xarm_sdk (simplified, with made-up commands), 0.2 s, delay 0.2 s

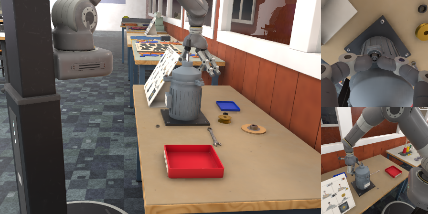R 640 53 208, 0 0 -100, 33 -95 0, 7, tips 0 -16 158, 30 117 163, 0 15 160, -30 117 163. Base. Camera -317 -1035 488, 55 77 -31, 82 -57 4
arm.set_servo_cartesian([640.4, 52.5, 208.4, -180.0, 0.0, 19.0])
arm.set_gripper_position(42)
arm.move_thumb(0.0, -16.1, 158.3)
arm.move_index(30.3, 116.9, 163.3)
arm.move_middle(0.0, 14.7, 160.1)
arm.move_ring(-30.3, 117.2, 163.4)
base.move(0.0, 0.0, 0.0)

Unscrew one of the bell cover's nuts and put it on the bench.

arm.set_servo_cartesian([640.7, 52.8, 208.2, -180.0, 0.0, 26.0])
arm.set_gripper_position(0)
arm.move_thumb(0.0, -10.6, 155.7)
arm.move_index(30.3, 110.9, 167.8)
arm.move_middle(0.0, 7.2, 156.6)
arm.move_ring(-30.3, 112.5, 166.7)
